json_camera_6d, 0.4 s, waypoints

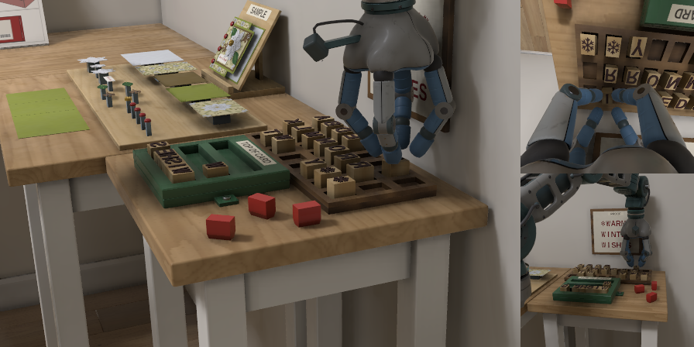R 162 -37 958, 12 93 35, 34 -37 86, 29, tips 0 -24 157, 24 0 157, 0 24 157, -24 0 157. Base. Camera 337, -4 -94 -33
{"arm": {"position": [0.162, -0.037, 0.958], "rotation": [-0.933, -0.019, 0.360, 0.341, -0.373, 0.863], "gripper": 0.029, "thumb": [0.000, -0.024, 0.157], "index": [0.024, 0.000, 0.157], "middle": [0.000, 0.024, 0.157], "ring": [-0.024, 0.000, 0.157]}, "base": [0.000, 0.000, 0.000]}

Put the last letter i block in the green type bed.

{"arm": {"position": [0.163, -0.021, 0.963], "rotation": [-0.932, -0.019, 0.362, 0.342, -0.373, 0.862], "gripper": 0.029, "thumb": [0.000, -0.024, 0.157], "index": [0.024, 0.000, 0.157], "middle": [0.000, 0.024, 0.157], "ring": [-0.024, 0.000, 0.157]}, "base": [0.000, 0.000, 0.000]}
